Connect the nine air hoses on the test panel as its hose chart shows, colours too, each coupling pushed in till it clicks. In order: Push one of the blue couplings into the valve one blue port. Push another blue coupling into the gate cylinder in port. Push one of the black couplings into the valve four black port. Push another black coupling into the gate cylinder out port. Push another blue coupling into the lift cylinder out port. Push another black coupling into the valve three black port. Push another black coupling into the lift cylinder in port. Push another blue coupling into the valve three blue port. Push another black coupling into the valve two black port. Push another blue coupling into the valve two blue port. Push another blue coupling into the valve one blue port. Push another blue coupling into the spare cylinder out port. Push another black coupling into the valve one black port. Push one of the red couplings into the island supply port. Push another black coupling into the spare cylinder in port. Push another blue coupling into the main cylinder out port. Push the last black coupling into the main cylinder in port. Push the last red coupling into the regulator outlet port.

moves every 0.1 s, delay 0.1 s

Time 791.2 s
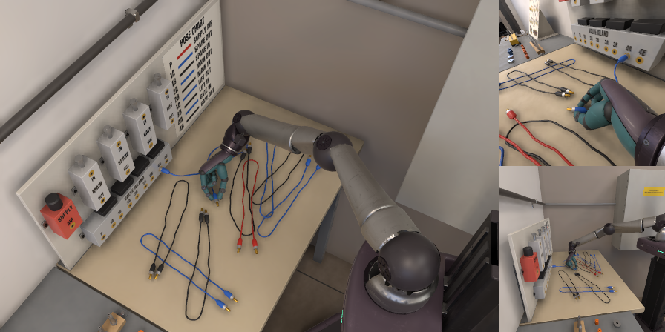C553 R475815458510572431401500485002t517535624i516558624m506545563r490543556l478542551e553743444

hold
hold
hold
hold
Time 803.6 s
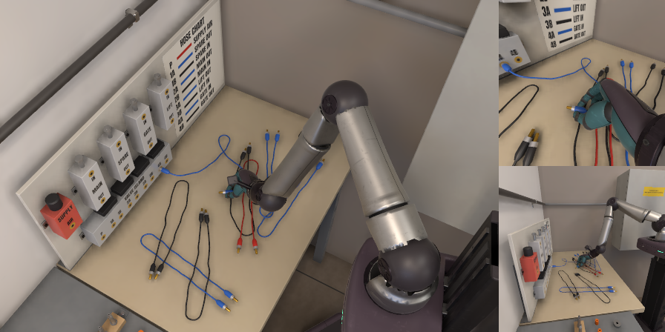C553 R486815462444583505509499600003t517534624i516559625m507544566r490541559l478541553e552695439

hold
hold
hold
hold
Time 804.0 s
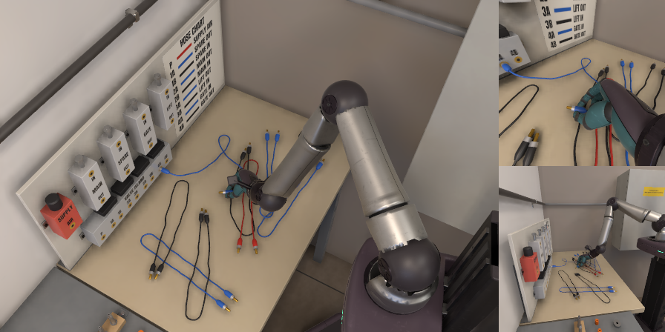C553 R486815462444583505509499600003t517534624i516559625m507544566r490541559l478541553e552695439

hold
hold
hold
hold
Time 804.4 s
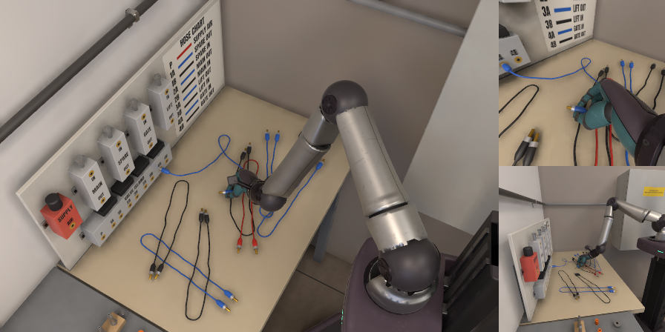C553 R486815462444583505509499600003t517534624i516559625m507544566r490541559l478541553e552695439

hold
Rt497504499i500496499m500500501
Rt497503499i500497499r500500501l501500501
Rm500499502r500500502l501499502
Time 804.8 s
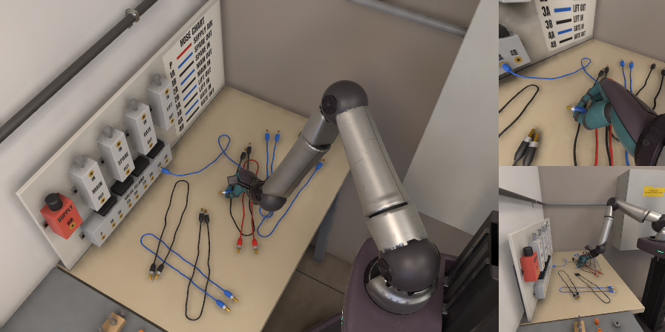C553 R486815462444583505509499600003t517534624i516559625m507544566r490541559l478541553e552695439

Rt498502500i500498500m499499502
Rm499500503r500499502l500499502
Rr500499502
Rm500500502l500500502
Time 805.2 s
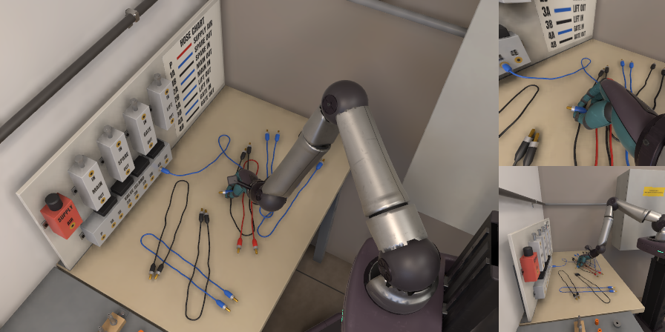C553 R486815462444583505509499600003t517534624i516559625m506544569r490541561l479540556e552695439

Rt498501499i500499499r500500502
Rm500500501
Rm500500501
hold
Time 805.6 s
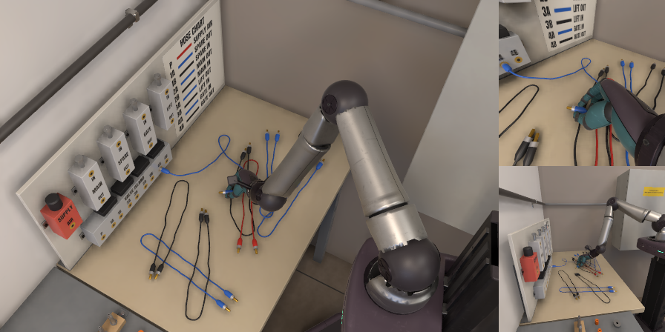C553 R486815462444583505509500600003t517534624i516560625m506544571r490541563l478540557e552695439

Rm500500501
hold
Rt498502500i500498500
Rt498506499i501493499m500500499
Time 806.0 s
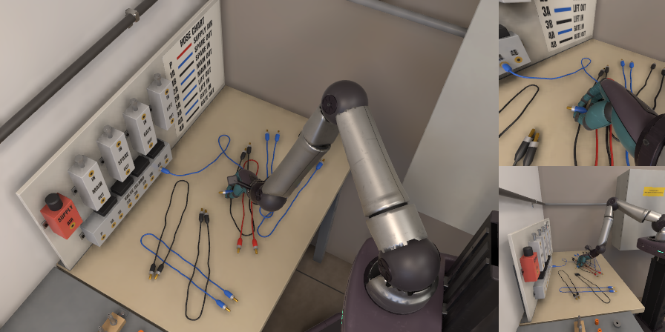C553 R486815462444583505509500600003t517534624i516560625m506544572r490541563l478540557e552695439

Rt499511497i502489497m500500497r500500497l501500498
Ri502489496
Rt499512496m500500497l501501498
Rm500500497r500500497l500501498
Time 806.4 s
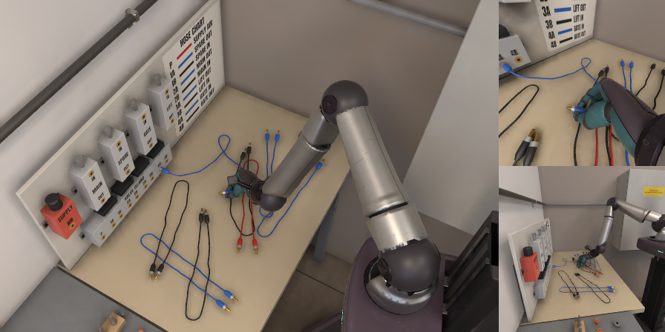C553 R486815462444583505509500600002t517534624i516558625m506544569r490541561l479540555e552695439

Rm500500497l500500498
hold
Ri501489497m500500497r500501498l500501498
hold
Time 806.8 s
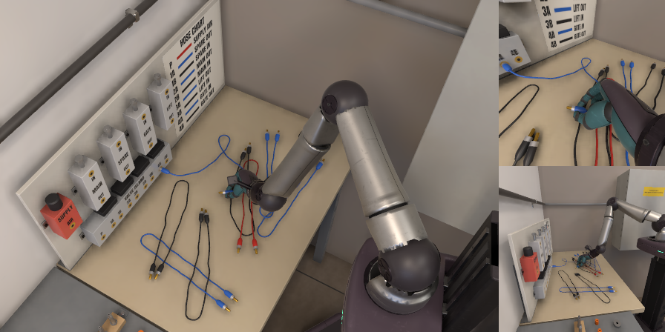C553 R486815462444583505509500600002t517535624i516559625m506544566r490541559l479540553e552695439

hold
Rt499511497i502489496m500501498r500501499l500501499
hold
hold
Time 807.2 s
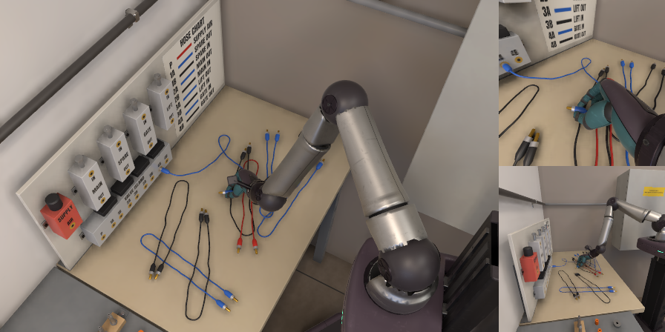C553 R486815462444583505509499600002t517534624i516558625m506545563r490542557l478542552e552695439

Rr499501499
hold
hold
hold
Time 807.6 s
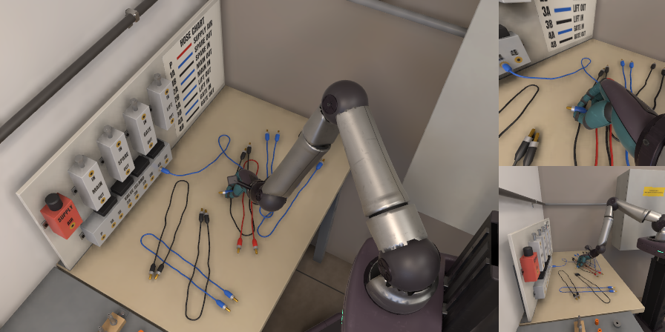C553 R486815462444583505509500600002t517535624i516558625m506545563r490543556l478542551e552695439

hold
hold
hold
hold
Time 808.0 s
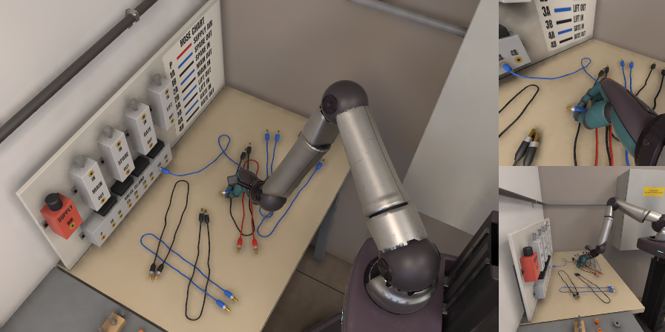C553 R486815462444583505509500600002t517535624i516558625m506545563r489543556l478542551e552695439

hold
hold
hold
hold
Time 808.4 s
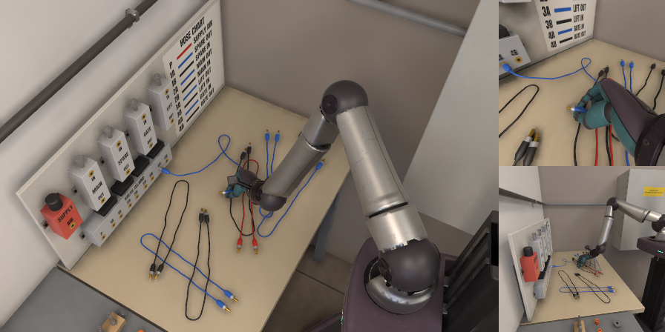C553 R486815462444583505509500600002t517535624i516558625m506545563r489543556l478542551e552695439

hold
hold
R500490499t499513496i502488496
R499477499500501500500t499515495i502486495
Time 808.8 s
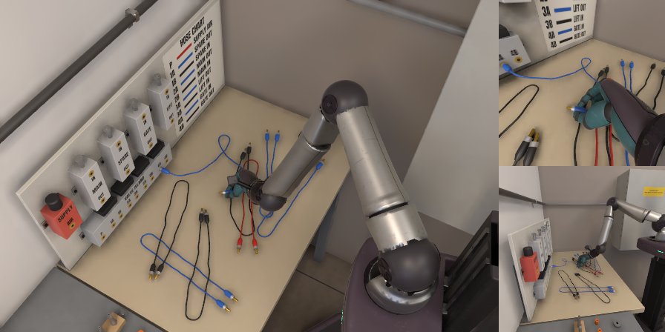C553 R486815462444583505509500600002t517535624i516558625m506545563r489543556l478542551e552695439

R492457500500502501500t500513496i502488496
R485442499500504501500t501508497i501492497
R475434500500507502500t501507498i500494498
R467432499500510503500m500500501r500500501l501499500e486451461
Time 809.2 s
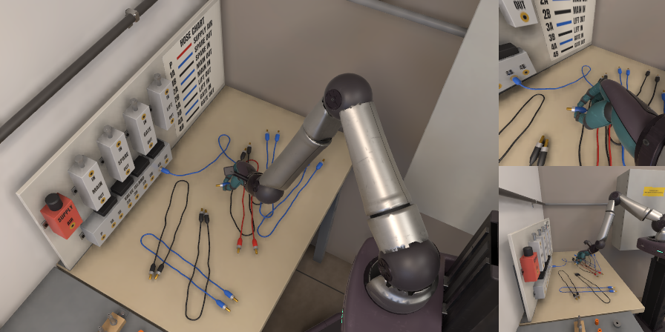C553 R483803463444582507512500599002t515535624i517559625m506545563r489543556l478542551e552686435

R462432499501512503500e484457460
R460432499501514504500l501499501e485463461
R460432499501514503500e487468462
R461432499501514504500
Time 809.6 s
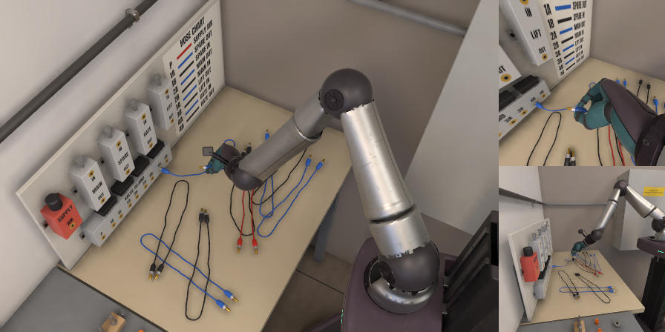C553 R472782463442580515524500597003t515534624i516559625m506545563r490543557l479541552e548672423

R461432498501514504500
R461432498501514504500
R463432497501514503500
R464432497501514503500t502507498m500500501
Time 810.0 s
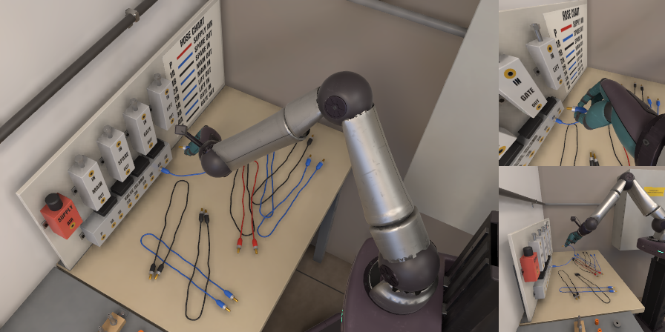C553 R459761463442578524538500592003t515535624i516559625m506545563r490543557l479541552e545665413

R463440500501512502500
R462451505501509502500
R465468509t501508498i501492498
R471482511500503501500
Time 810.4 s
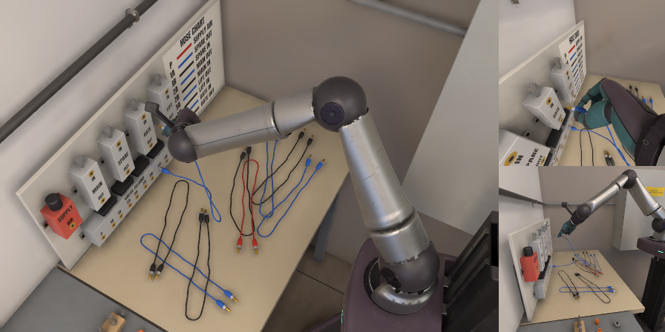C553 R448743464444576532549500587003t517534624i516559625m507545564r490543557l479541552e542663408

R482491509t500507498i501493498
hold
hold
hold
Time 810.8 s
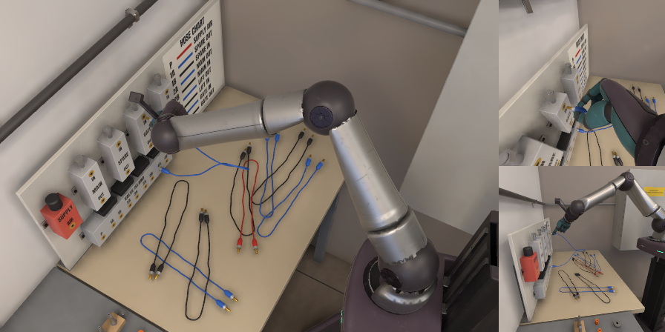C553 R441740466444576533551500586003t516535624i516559626m507545564r490543557l479541552e537666409

hold
hold
hold
hold
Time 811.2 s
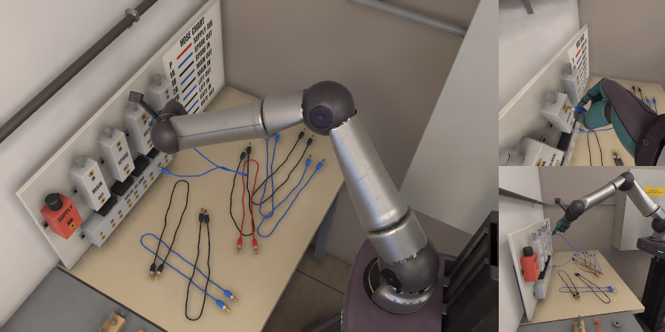C553 R441740466444576533551500586003t516535624i516559626m507545564r490543557l479541552e537667409

hold
hold
R501499500
hold
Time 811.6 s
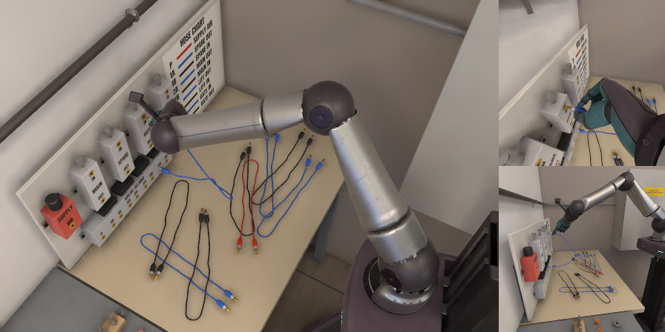C553 R441740467444576533551500586003t516535624i516559625m507545564r490543557l479541552e537667409

hold
hold
hold
hold
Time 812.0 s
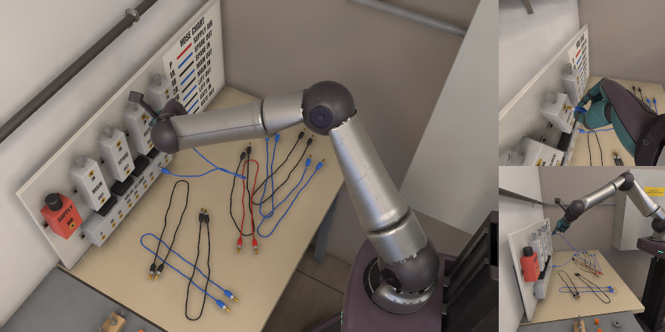C553 R441740467444576533551500586003t516535624i516559625m507545564r490543557l479541552e537667409

R499500501499501498500
R497501502498502496500
R496501503497503495500
R495501503
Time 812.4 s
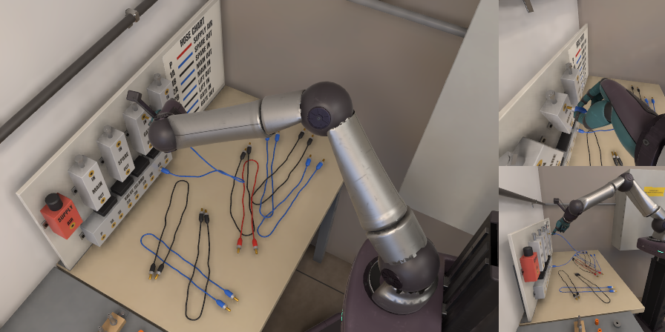C553 R441741467446578533552500586003t516535624i516559625m507545564r490543557l479541552e536667409

hold
hold
hold
hold
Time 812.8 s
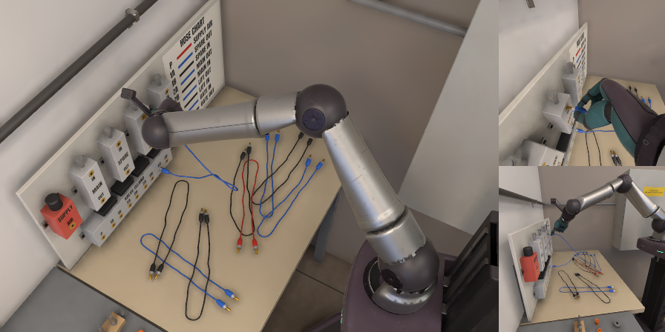C553 R440741468449579532553500585003t516535624i516559625m507545564r490543557l479541552e534670410

hold
hold
hold
hold
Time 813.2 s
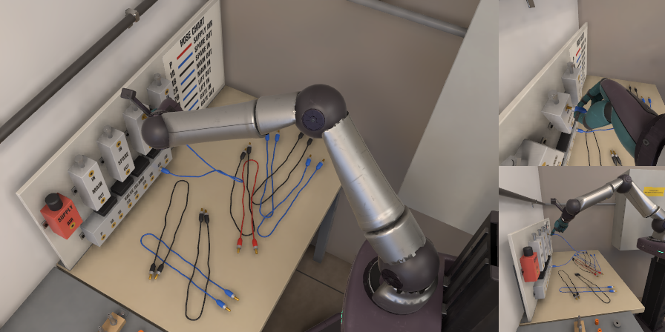C553 R440741468449579532553500585003t516535624i516559626m507545564r490543557l479541552e534670410

hold
hold
hold
hold
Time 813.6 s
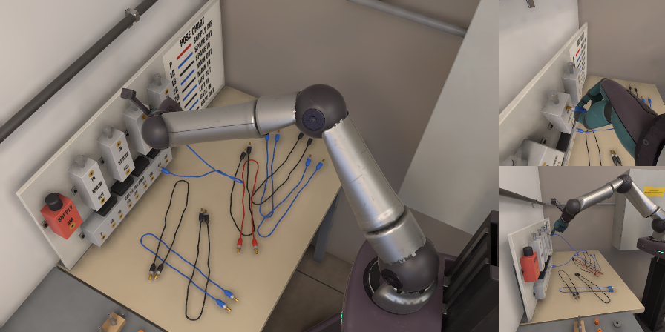C553 R440741468449579532553500585003t516535624i516559626m507545564r490543557l479541552e534670410

hold
hold
hold
R499498500i501492497
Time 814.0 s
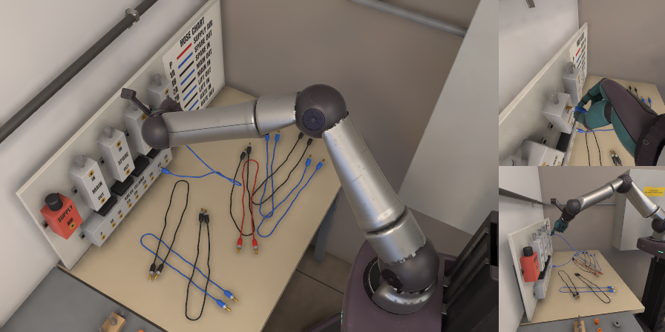C553 R440741468449579532553500585003t516535624i516559626m507545564r490543557l479541552e534670410

R498498500
R497498500500501500500t501508498i502491497m500500499r500500499l500501499
R498498500500502500500
R498499500
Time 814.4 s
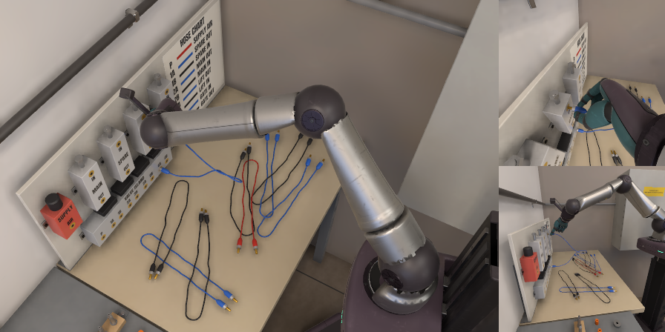C553 R439741468449579533554500584003t516534624i516559625m507545564r490543557l478542552e533670410

R499499500500503500500t501510497i501490497m500500499
R499499500500503500500t501512496i501488496
R498499500500504500500t502514496i502486495
R498499501500504500500t503516495i503484494
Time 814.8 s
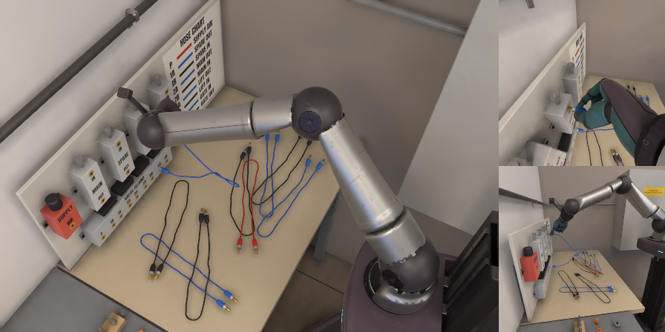C553 R439741468450580534556500583002t516535624i516559625m507545563r490543556l478542551e532671410

R498499500500505500500t503517494i503482493
R498499501501505500500t503518493i503481492r500501499
R497499501501504501500
hold
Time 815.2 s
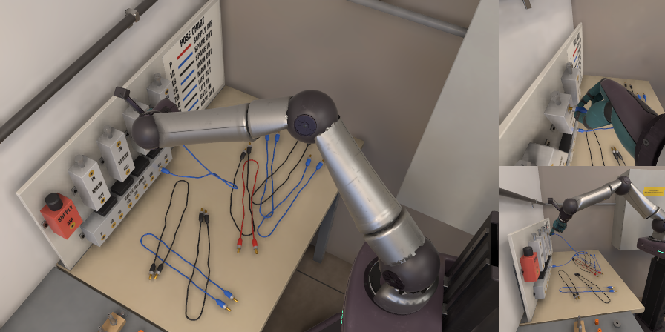C553 R438741468452580536560500580001t515536624i516558625m507545563r490543556l478542551e530673409

R497499502500502501500
R497499502500501500500
hold
hold
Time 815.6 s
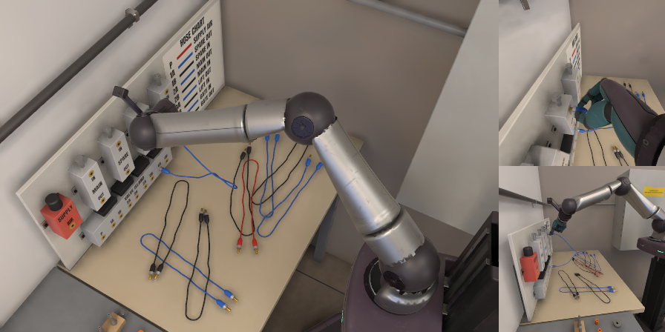C553 R437741468452579538562500579001t515536624i516558625m507545563r490543556l478542551e529674409

R499499501t505517494
hold
hold
hold
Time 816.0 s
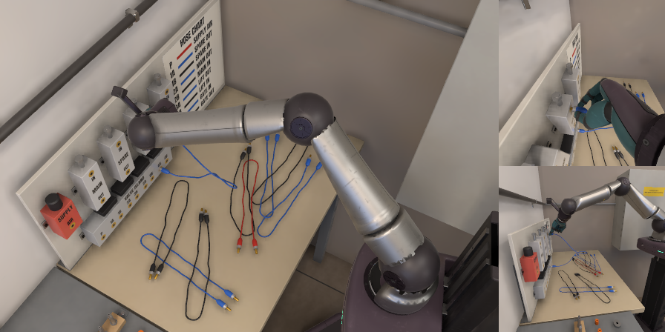C553 R437741468453580538562500579001t515536624i516558625m507545563r490543556l478542551e528674409

hold
hold
hold
hold
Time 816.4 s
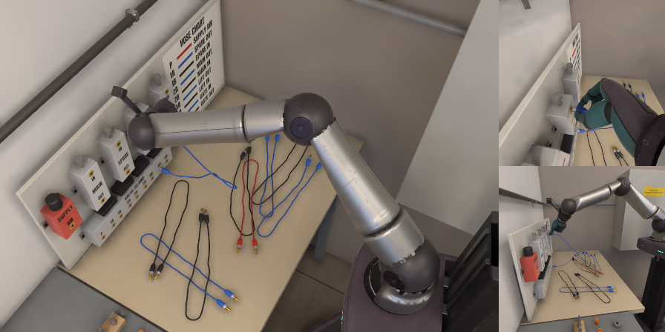C553 R437741468453580538562500579001t515536624i516558625m507545563r490543556l478542551e528674409

Rt506518494i503482493
hold
R500499501t503509497i501491497
R501499500t499500500i500499500
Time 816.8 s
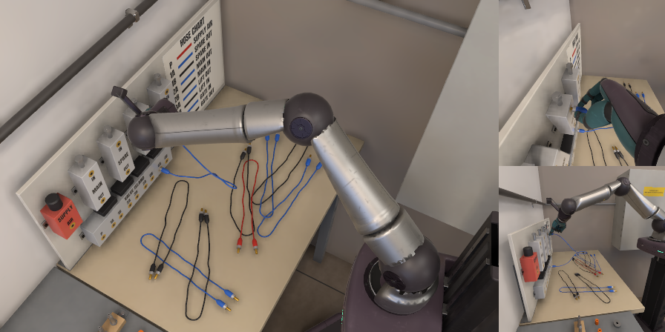C553 R437741468453580538562500579001t515536624i516559625m507545563r490543556l478542551e528674409

R503500499501500505500t500498500i500502500
R506501498503500512500t500497500i499503500
R510502496505500518500
R513503495507500522500i500501500
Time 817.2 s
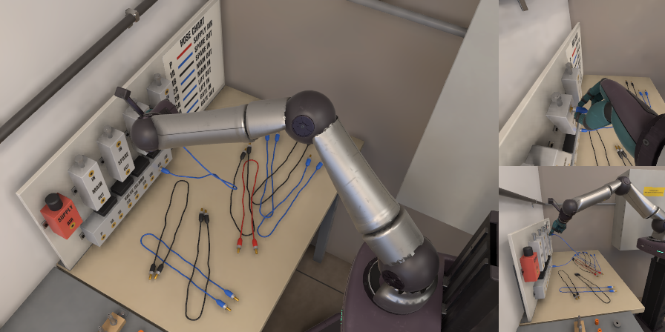C553 R437741468448576539562502579005t514533624i515562625m507545563r490543556l478542551e530673409

R514505494507500524500t500499500m500499503r500498502l500499502
R514506495507500525500t501499500m500500504r500499503e514487498
R512506495506500525500i500501500m500499504r500497504l501497503
R510505496506500525500m500499507r500499506l501498503
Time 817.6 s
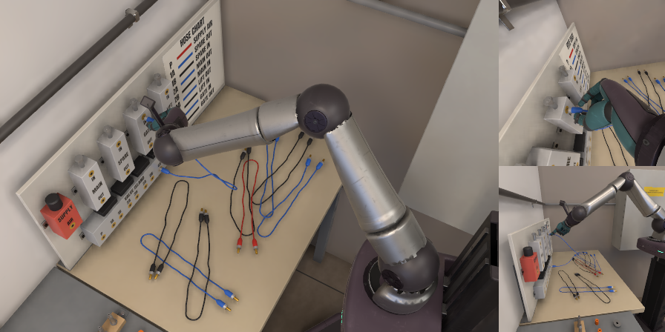C553 R440742467431557544560512579007t515532624i515562626m507544566r490542558l478541553e535667407

R507504497505500521500t500499500l500499502
Rm500500505r500500504l500500502
hold
R502500499m499500502r500500502l501500502
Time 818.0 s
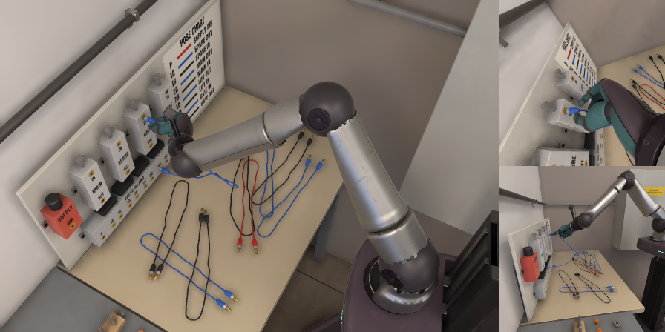C553 R442742466421540546557520580008t515531624i515563626m507543572r490541564l478539556e536666407

R502500499500500501500
Rl500500502
Rl500500502
hold
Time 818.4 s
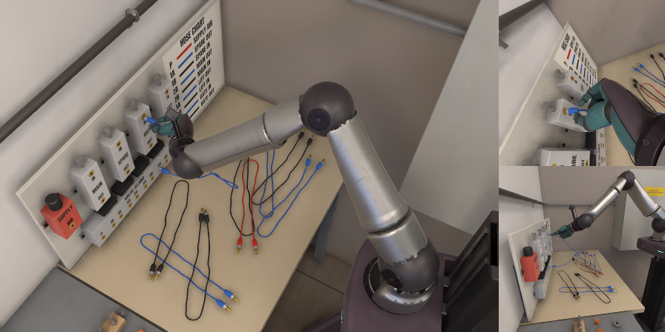C553 R442742466420539546557521580008t515531624i516563626m506543574r490541566l478539558e537666407

hold
hold
hold
hold
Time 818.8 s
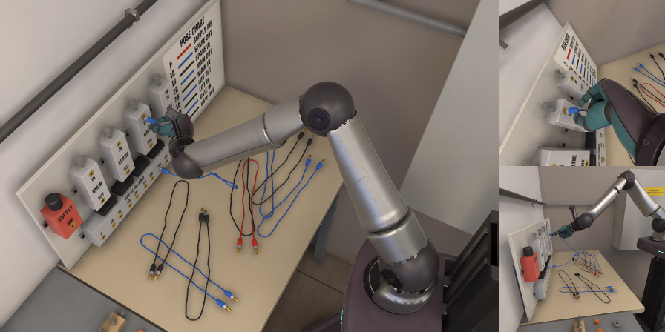C553 R442742466420539546557521580008t515531624i516563626m506543574r490541566l478539559e537666407

hold
hold
R500499499t500504500i500495500
hold
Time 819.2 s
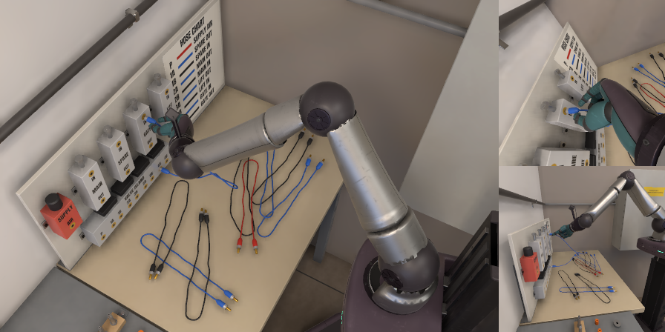C553 R442742466420539546557521580008t515531624i516563626m506543574r490541566l478539559e537666407

Rt500504500i501494500
Rt500504500i501494500
Ri501495500
Rt500501500i500499499
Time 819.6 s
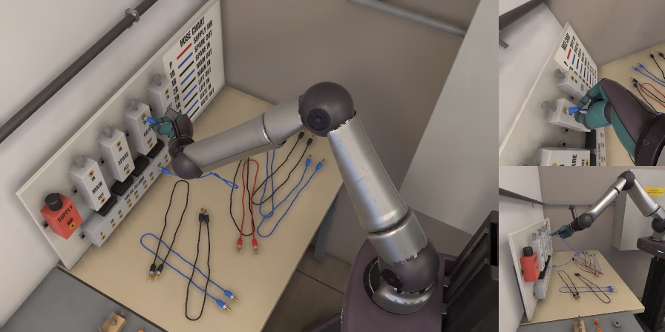C553 R442742466420539546557521580000t515535624i516557626m506543574r490541566l478539559e536666407

Rt500505498i501493497
Rt501512496i502486495m501500497r500500497l501501498
R500499500t502517494i503482493
R499499500t502515495i503484494m500500497r500500497l501500497
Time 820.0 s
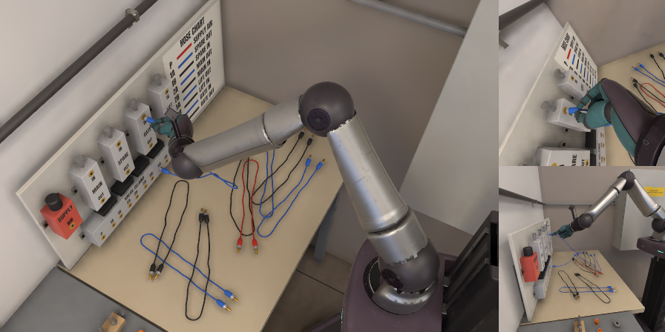C553 R442742466420539546557521580000t515536624i516555625m506543572r490541564l479540558e536666407

R497498501t501509497i502490496m500500497r500500497l500500498
R495498502t500506498i500493497m500500497l500500498
R494498502r500501498
R493498503
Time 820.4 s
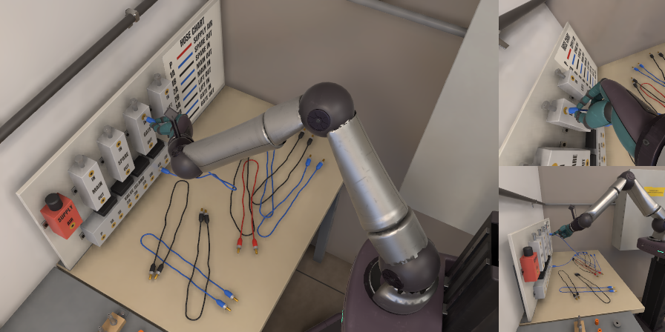C553 R442742466421539547557521580000t514536624i517555625m506543568r490541561l479540555e536666407

R492498503
R490498504
R489498505
R488499505
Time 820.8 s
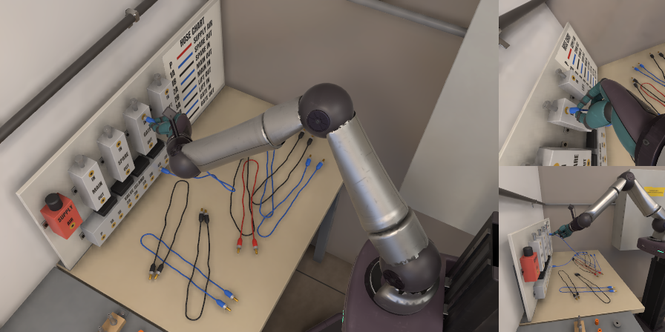C553 R441742466421539547557521579000t513537624i516556625m507543568r490541560l479540555e536667408

R488499504
R489499504
hold
hold
